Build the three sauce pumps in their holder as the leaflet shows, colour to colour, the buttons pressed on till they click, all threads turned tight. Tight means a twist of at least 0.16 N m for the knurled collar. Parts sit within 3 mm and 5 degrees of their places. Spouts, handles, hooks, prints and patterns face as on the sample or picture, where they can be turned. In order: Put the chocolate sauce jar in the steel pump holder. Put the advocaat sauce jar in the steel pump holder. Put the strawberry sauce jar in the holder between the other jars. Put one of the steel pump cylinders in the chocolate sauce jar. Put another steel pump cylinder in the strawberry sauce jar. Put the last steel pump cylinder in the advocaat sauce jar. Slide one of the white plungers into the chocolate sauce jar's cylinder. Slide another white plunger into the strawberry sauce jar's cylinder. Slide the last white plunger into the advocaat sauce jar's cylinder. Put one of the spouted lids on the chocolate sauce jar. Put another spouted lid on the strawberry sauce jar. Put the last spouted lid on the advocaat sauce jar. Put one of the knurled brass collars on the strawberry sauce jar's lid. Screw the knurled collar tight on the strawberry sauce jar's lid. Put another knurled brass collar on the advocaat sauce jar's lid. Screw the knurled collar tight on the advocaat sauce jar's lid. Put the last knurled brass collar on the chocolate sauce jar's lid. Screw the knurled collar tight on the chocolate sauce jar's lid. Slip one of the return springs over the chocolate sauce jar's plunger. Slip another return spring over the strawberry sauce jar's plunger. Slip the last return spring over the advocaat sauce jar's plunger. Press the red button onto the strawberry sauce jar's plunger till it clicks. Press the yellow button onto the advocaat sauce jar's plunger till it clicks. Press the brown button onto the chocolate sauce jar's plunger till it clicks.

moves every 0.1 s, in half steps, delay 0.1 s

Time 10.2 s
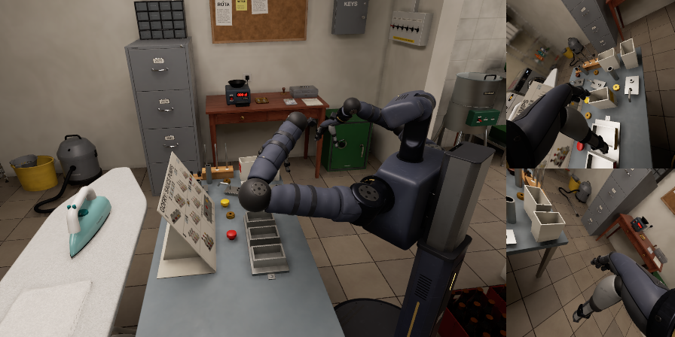C527 R582657615500600500434500575096t515488623i521606624m504606625r487607622l472604602e670640616 L519643531500600500566500425096t515512623i521394624m504394625r487393622l472396602e499625446

hold
R500498500 L500498500
R500492500e500494500 L500492500e500492500
R500486500e500486500 L500484500e500484500
R500480500e500478500 L500478500e500478500
R502474499e500472500 L502474499e500474500
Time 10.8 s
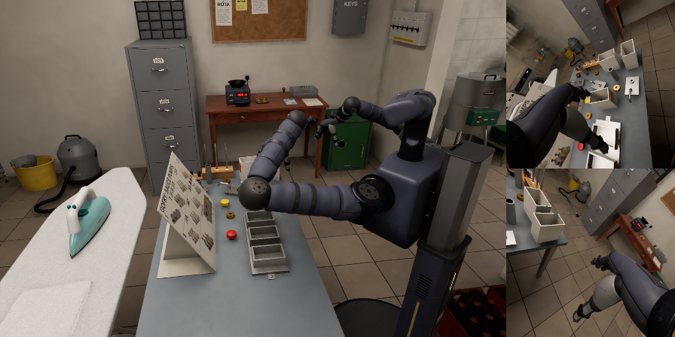C527 R582655615500600500434500575096t515488623i521606624m504606625r487607622l472604602e670639616 L519642531500600500566500425096t515512623i521394624m504394625r487393622l472396602e499623446

R500464500e500464500 L500466500e500466500
R500458500e500460500 L500460500e500460500
R500454500e500456500 L500454500e501456502
R502452499e497458500 L502450499e500456503
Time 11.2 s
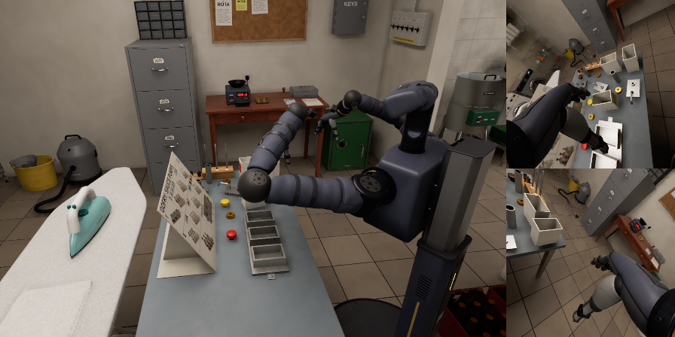C527 R582648615500600500434500575096t515488623i521606624m504606625r487607622l472604602e670631616 L519634531500600500566500425096t515512623i521394624m504394625r487393622l472396602e499616446

R502450499e497456500 L500450500e500456503
R500454500e500456500 L500454500e500456500
R500458500e500458500 L500460500e500458500
R500460500e500458500 L500460500e500460500
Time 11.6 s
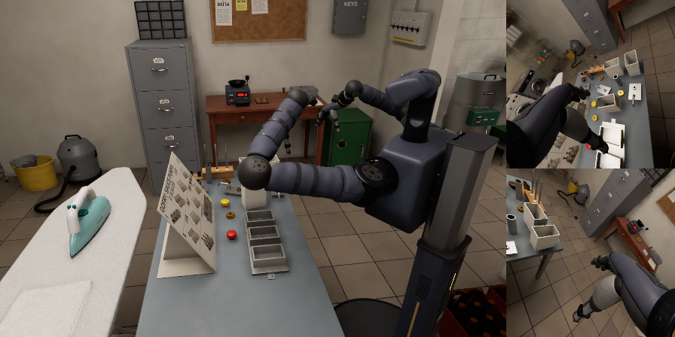C527 R582637615500600500434500575096t515488623i521606624m504606625r487607622l472604602e670621616 L519624531500600500566500425096t515512623i521394624m504394625r487393622l472396602e499606447

R500462500e500460500 L500462500e500462500
R500462500e500462500 L502462499e500462500
R500462500e500462500 L502462499e500462500
R500462500e500462500 L500462500e500462500
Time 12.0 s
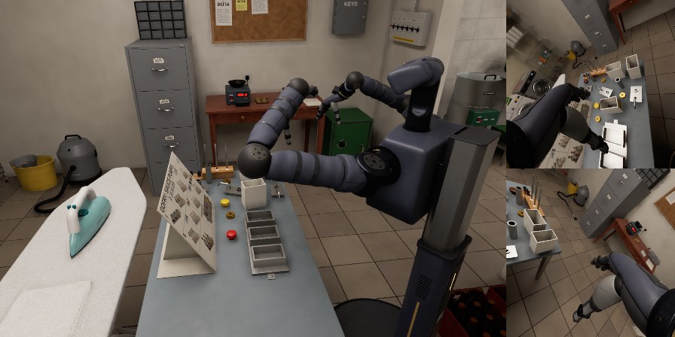C527 R582628615500600500434500575096t515488623i521606624m504606625r487607622l472604602e670613616 L519615531500600500566500425096t515512623i521394624m504394625r487393622l472396602e499598447

R500462500e500462500 L500462500e500462500
R500462500e500462500 L500462500e500462500
R500462500e500462500 L500462500e500462500
R500462500e500462500 L500462500e500462500
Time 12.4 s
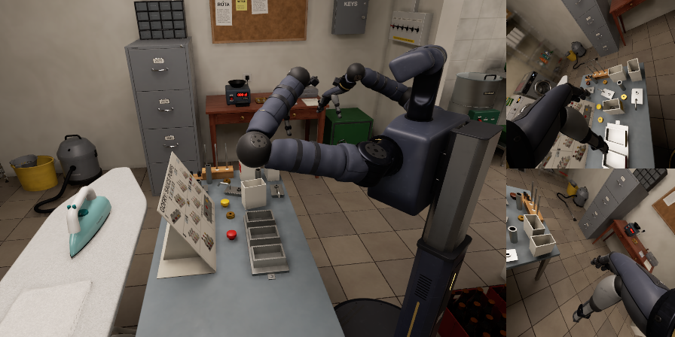C527 R582620615500600500434500575096t515488623i521606624m504606625r487607622l472604602e670604616 L519607531500600500566500425096t515512623i521394624m504394625r487393622l472396602e499589447

R500460500e500462500 L500462500e500462500
R502460499e500462500 L500462500e500462500
R502462499e500462500 L500462500e500462500
R500466500e500464500 L502464499e500462500
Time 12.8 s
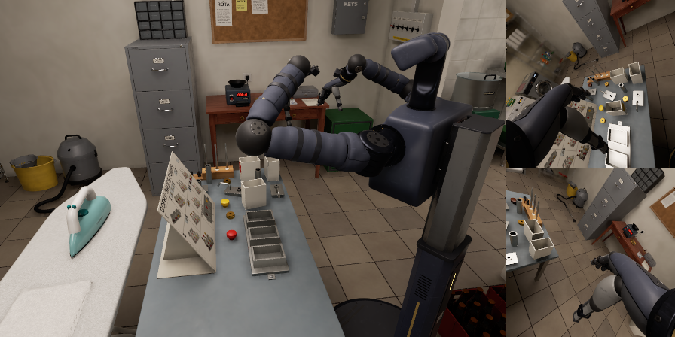C527 R582611615500600500434500575096t515488623i521606624m504606625r487607622l472604602e670596616 L519598531500600500566500425096t515512623i521394624m504394625r487393622l472396602e499581447

R500462500e500460500 L502460499e500460500
R500458500e500458500 L500458500e500458500
R500456500e500458500 L500456500e500458500
R500458500e500460500 L500460500e500460500
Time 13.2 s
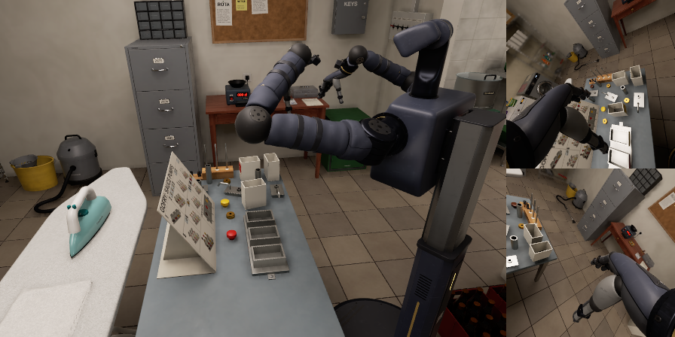C527 R582603615500600500434500575096t515488623i521606624m504606625r487607622l472604602e670587616 L519589531500600500566500425096t515512623i521394624m504394625r487393622l472396602e499572447

R500462500e500460500 L500462500e500460500
R500460500e500458500 L500460500e500458500
R500458500e500458500 L500458500e500458500
R502458499e500458500 L500458500e500458500
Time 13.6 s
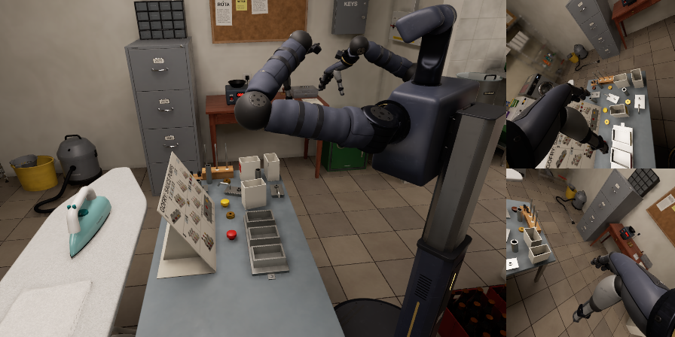C527 R582594615500600500434500575096t515488623i521606624m504606625r487607622l472604602e670578616 L519581531500600500566500425096t515512623i521394624m504394625r487393622l472396602e499563447

R502458499e500458500 L502458499e500458500
R500456500e500456500 L502456499e500458500
R500458500e500458500 L500458500e500458500
R500458500e500458500 L500456500e500458500
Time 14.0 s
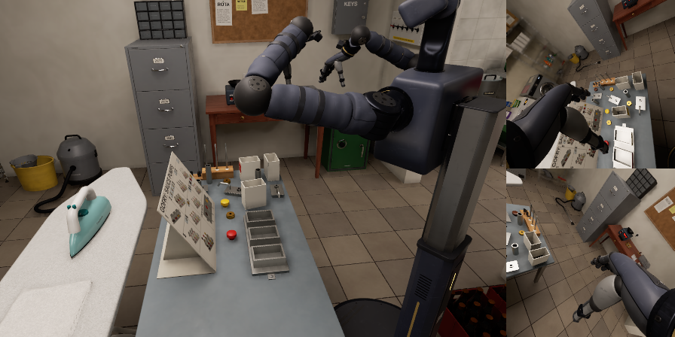C527 R582585615500600500434500575096t515488623i521606624m504606625r487607622l472604602e670569616 L519571531500600500566500425096t515512623i521394624m504394625r487393622l472396602e499554447

R500458500e500460500 L500458500e500458500
R500458500e500458500 L500460500e500458500
R500456500e500456500 L500458500e500456500
R500458500e500456500 L500458500e500456500
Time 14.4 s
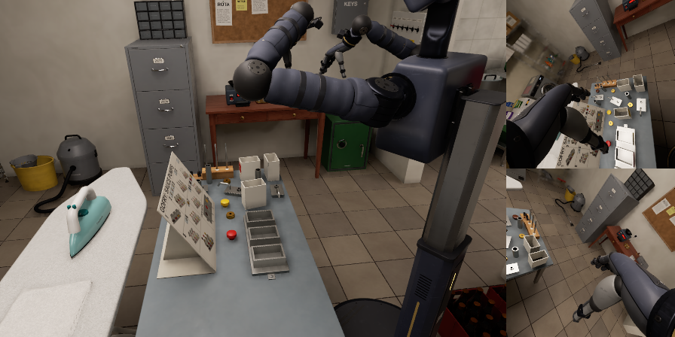C527 R582576615500600500434500575096t515488623i521606624m504606625r487607622l472604602e670560616 L519562531500600500566500425096t515512623i521394624m504394625r487393622l472396602e499545447

R502462499e503458500 L500462500e500458497
R502470499e503462500 L500468500e500462497
R500476500e503472500 L502474499e500470497
R500482500e500482500 L500482500e499482498
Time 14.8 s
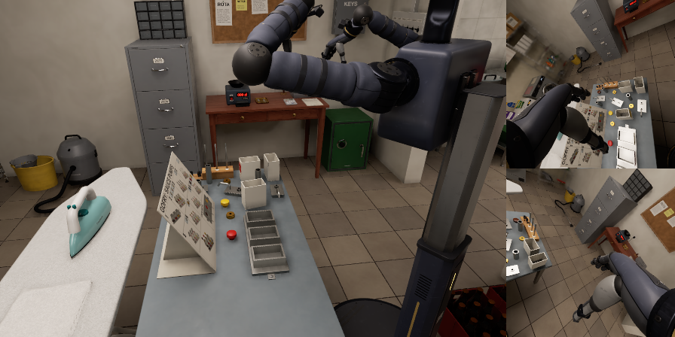C527 R582567615500600500434500575096t515488623i521606624m504606625r487607622l472604602e670551616 L519554531500600500566500425096t515512623i521394624m504394625r487393622l472396602e499536446

R500488500e500490500 L500488500e500490500
hold
L500498500
hold
